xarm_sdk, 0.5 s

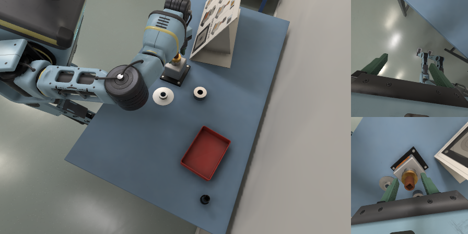R 520 -31 964, 0 0 -100, 76 65 0, 59. L 301 384 1082, 0 0 -100, 0 -100 0, 110. Base. Camera 526 -622 1616, 0 44 -90, 100 3 2
right.set_servo_cartesian([520.1, -31.3, 964.1, 179.9, -0.1, 130.8])
right.set_gripper_position(454)
left.set_servo_cartesian([301.3, 383.9, 1081.9, 180.0, 0.0, 0.0])
left.set_gripper_position(850)
base.move(0.0, 0.0, 0.0)

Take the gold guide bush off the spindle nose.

right.set_servo_cartesian([520.0, -31.6, 960.8, 180.4, -0.3, 131.0])
right.set_gripper_position(392)
left.set_servo_cartesian([301.3, 384.0, 1082.4, 180.0, 0.0, 0.0])
